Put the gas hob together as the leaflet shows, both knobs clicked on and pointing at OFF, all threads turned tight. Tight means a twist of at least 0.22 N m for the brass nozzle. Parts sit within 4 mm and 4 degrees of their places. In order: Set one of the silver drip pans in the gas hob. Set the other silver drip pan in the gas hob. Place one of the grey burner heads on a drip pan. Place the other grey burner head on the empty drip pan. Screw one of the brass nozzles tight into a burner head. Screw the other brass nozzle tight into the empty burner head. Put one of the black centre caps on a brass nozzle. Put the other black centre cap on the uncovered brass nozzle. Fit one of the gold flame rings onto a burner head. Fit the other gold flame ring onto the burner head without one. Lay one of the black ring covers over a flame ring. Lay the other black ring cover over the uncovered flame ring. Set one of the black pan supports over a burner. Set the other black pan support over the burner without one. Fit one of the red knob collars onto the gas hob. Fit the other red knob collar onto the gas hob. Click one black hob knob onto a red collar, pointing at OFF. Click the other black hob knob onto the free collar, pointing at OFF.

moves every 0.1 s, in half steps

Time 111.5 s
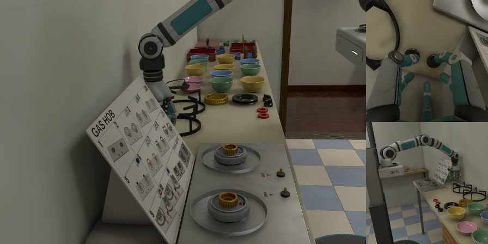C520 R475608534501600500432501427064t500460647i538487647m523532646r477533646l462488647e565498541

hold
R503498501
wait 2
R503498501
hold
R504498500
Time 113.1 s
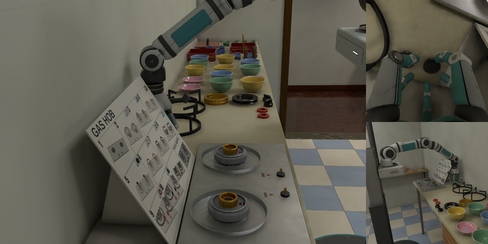C520 R475619531500600500432500427064t500460647i538487647m523532646r477533646l462488647e563505540

R500540489t500502500i498501500m499499500r500499500l502501500
R502524495t500506500i495502500m497496500r502496500l505502500
R504508499t500509500i492503500m495493500r504493500l509503500
Rt500511500i490503500m494491500r506491500l510503500
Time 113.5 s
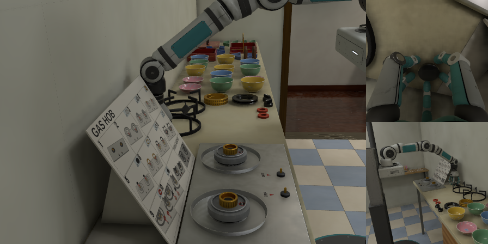C520 R474625529500600500432500427056t500465647i534489647m521529647r478530646l466489647e563511539

R503498501i489504500m493491500r507491500l511503500
Rt500506500i495502500m501501500r506492500l506502500
Rt500503499i497501499m498497499r502498499l503501499
Rt500508496i490503495m493491495r506493495l510503495
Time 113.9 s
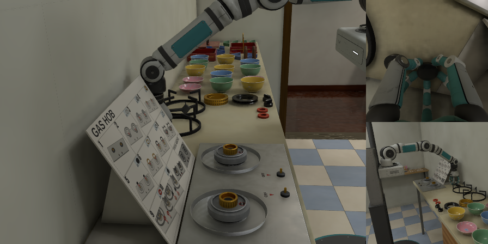C520 R474625529500600500432500427045t500471648i529491648m519526647r482525647l472491648e563511539

Rt500513493i483505491m488484491r509487491l516505491
R503496503t500514493i481506490m488483490r511485491l518506490
R504482511m488484491l518506491
R505464519
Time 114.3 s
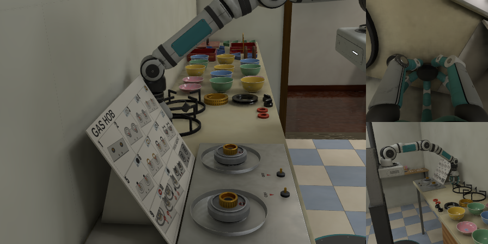C520 R475623531500600500432500427043t500473646i527491646m518524646r482524646l473491646e563510539

R516446530m489484492
R531434537
R554436531
R575450518
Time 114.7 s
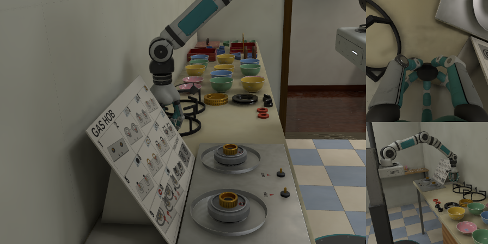C520 R483611537499600500432499427043t500473646i527491646m518524646r482524646l473491646e566491543

R590468506
R595482496
R588492477
R575496456
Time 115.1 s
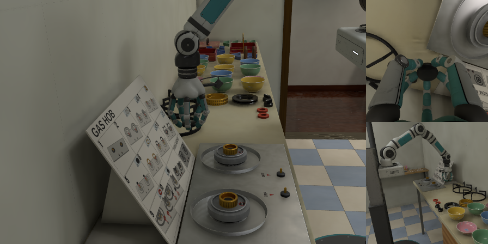C520 R502607534499600500432499427043t500473646i527491646m518524646r482524646l473491646e574473542

R563498434
R550498417
R539498406
R531496401
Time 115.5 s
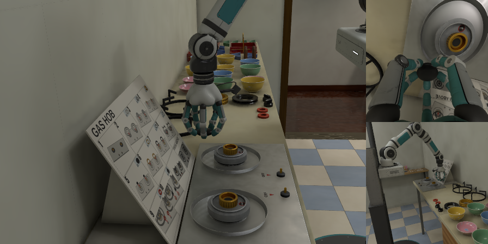C520 R512607514499600500432500427043t500473646i527491646m518524646r482524646l473491646e579469532

R524496401
R521498402
R518498401
R515496398
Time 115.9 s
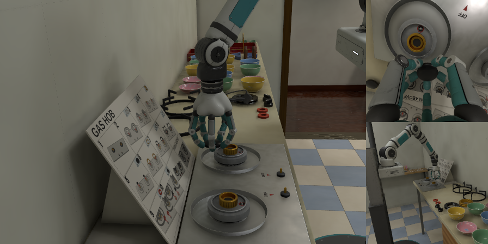C520 R516607492500600500432500427043t500473646i527491646m518524646r482524646l473491646e581470521

R515498398
R514498401
R511496400
R509498400500500500500
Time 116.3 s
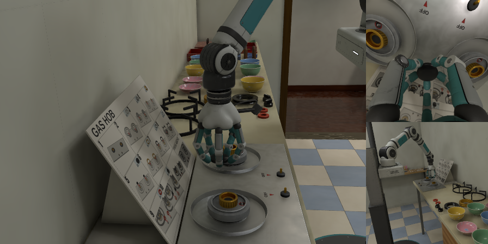C520 R519607469500600500431500427043t500473646i527491646m518524646r482524646l473491646e584475509

R507498399
R507496399
R507498401
R508502407
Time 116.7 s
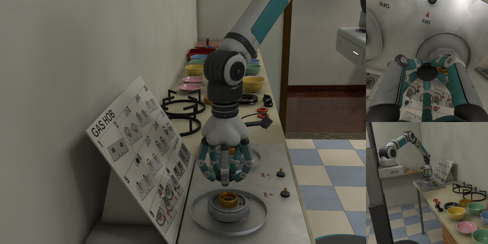C520 R520608446500600501431501427043t500473646i527491646m518524646r482524646l473491646e585484499

R505506430
R503510452l517506492
R503508475
R503504492
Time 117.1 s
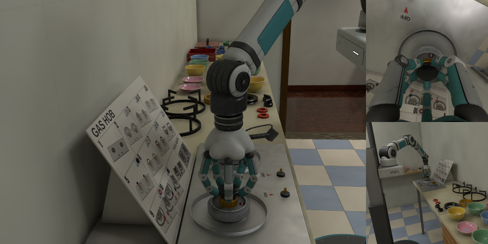C520 R520610436500600501431501427043t500473646i527491646m518524646r482524646l473492646e586493493

hold
hold
hold
R501502504
R501504504
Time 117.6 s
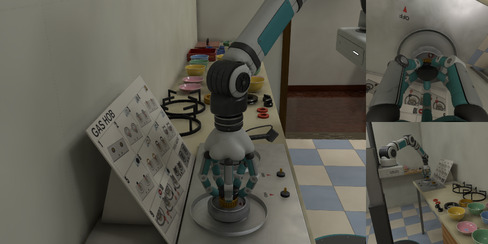C520 R520611436500600500432500427043t500473646i527491646m518524646r482524646l473492646e586493493

R501504504
R503504503
R503504503
hold
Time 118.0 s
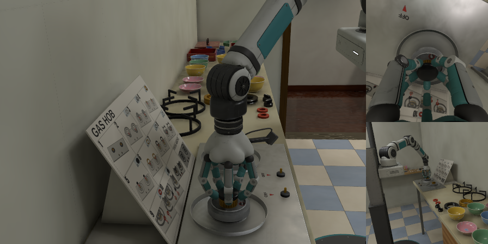C520 R520612437500600500432500427043t500473646i527491646m518524646r482524646l473492646e586494493

R501498502
hold
hold
hold
R503498501
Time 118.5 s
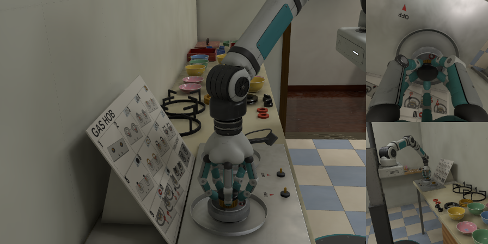C520 R520613437500600500432500427043t500473646i527491646m518524646r482524646l473492646e586494493

R503502501t500509496i487504494m492487494r508489494l513505494
Rt500503498i495501498m497496498r503496498l504502498
Rt500499500i501500500m500501500r500501500l499500500
Rm500501500
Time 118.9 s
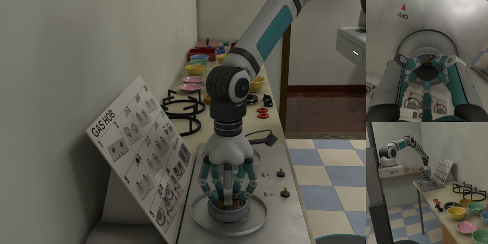C520 R520613437500600500432500427046t500471646i529491647m518526647r481526646l471491647e586495493

Rm500501500r500501500
Rt500499500i501500500m500501500r499500500l499500500
R503494501t500497500i502499500m502502500r498502500l497499500
R503482501t500492500i507498500m504505500r496505500l493498500
R504468505t500498500i501499500m501501500r499502500l499499500
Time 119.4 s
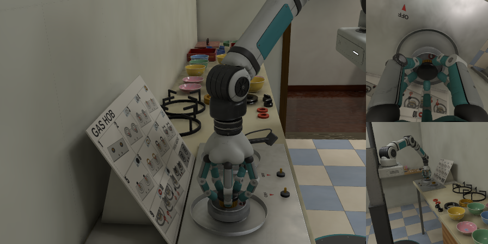C520 R520612436500600500432500427052t500467647i531490647m520528647r480528646l468490647e586494493

R506464517t500497500i503499500m501502500r498503500l498499500
R508470533m500499500r500501500
R510478560r501500500
R513486585r501499500
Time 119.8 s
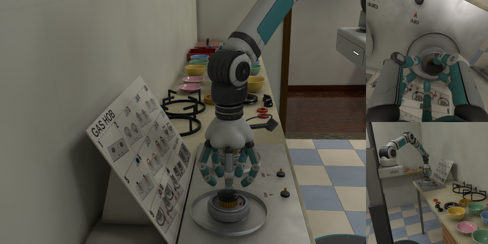C520 R521606444500600500432500427056t500465647i534489647m521529647r478530646l467489647e587484497

R516492599
R514496606
R510498605
R506498605
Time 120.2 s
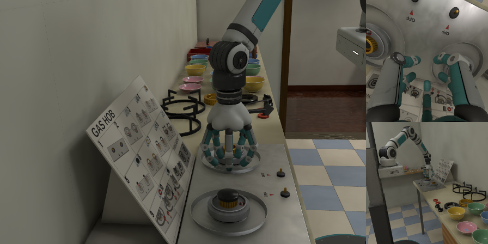C520 R524605466500600500432500427055t500465647i534489647m521529647r479529646l466489647e587472507

R499498605
R495496605
R486498604
R479498602
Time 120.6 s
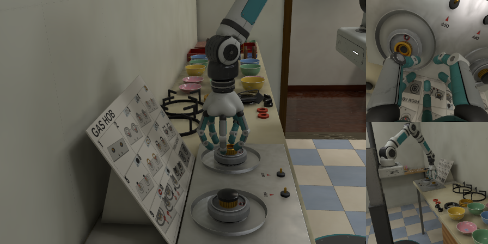C520 R522605489500600500432500427055t500465647i534489647m521529647r479529646l466489647e585467518

R470498601
R464498597
R456498594
R449496590
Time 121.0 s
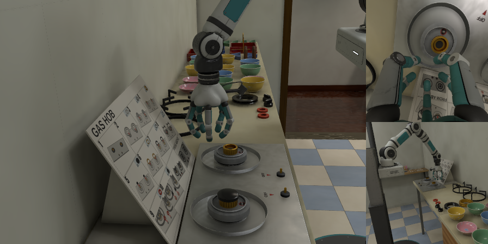C520 R514605511500600500432500427055t500465647i534489647m521529647r479529646l466489647e580467529

R440498585
R434498579
R428498574
R424498570
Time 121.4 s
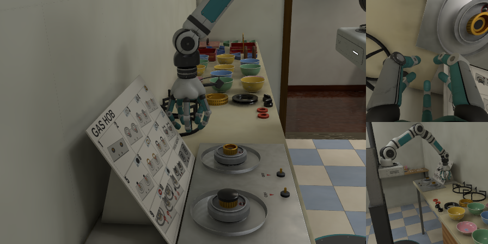C520 R498605529500600500432500427055t500465647i534489647m521529647r479529646l466489647e574474539

R422502566
R423506563
R429516557
R441526548
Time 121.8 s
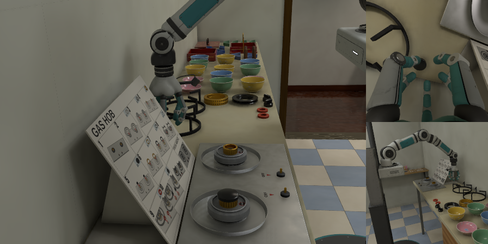C520 R481607542501600500432500427055t500465647i534489647m521529647r479529646l466489647e567489545

R466534530
R488534513
R497522503499498503500
R501508502
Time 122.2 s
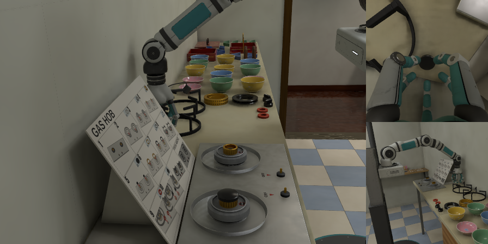C520 R476614546500600500432500427055t500465647i534489647m521529647r479529646l466489647e564499547

hold
hold
R503498501
hold
R503502501
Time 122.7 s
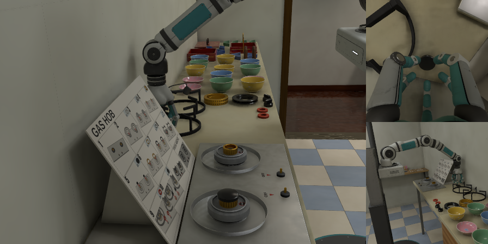C520 R476615546500600500432500427055t500465647i534489647m521529647r479529646l466489647e564499548

R503516501500502500500
R503532501
R503540501
R503540501500500500500t500502500i498501500m499498500r500499500l502500500
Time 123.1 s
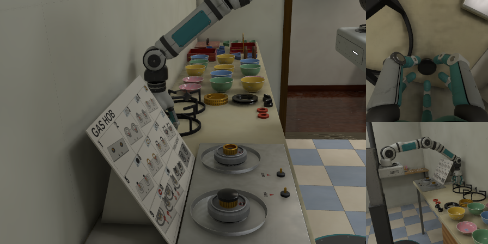C520 R476621546500600500432500427055t500465647i534489647m521529647r479529646l466489647e563505547

R503526501t500505500i495502500m496496500r503496500l505501500
R503510501t500509500i491503500m495493500r505493500l508502500
Rt500505500i495501500m497496500r506491500l505502500
Rt500501500i494501500m497495500r503496500l505502500
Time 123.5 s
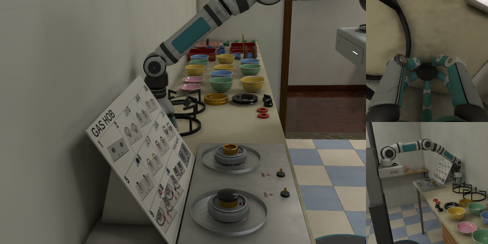C520 R476625546500600500432500427045t500470647i529491647m518525647r482525647l471491647e563508547

Rt500504498i495501498m497495498r502497498l505502498
Rt500510496i488504495m492490495r506492495l511504495
Rt500514494i482506491m489485491r510486492l518506491
Rt500514494i481506491m488484491r511485492l519506491
R503496503l518505491
R504480500i482506491
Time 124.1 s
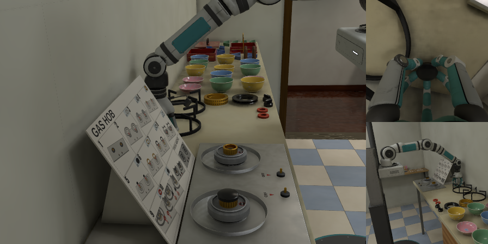C520 R476625546500600500432500427042t500471646i528491647m517524647r483524646l472491647e563508547

R507458497
R520434486
R539422472
R558428456
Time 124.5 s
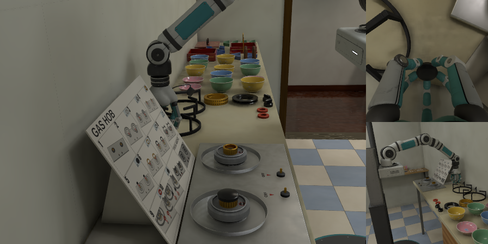C520 R480613543500600500432500427042t500471646i528491647m517524647r483523646l473491646e566493546

R571446445
R579464438
R584478434
R586488433
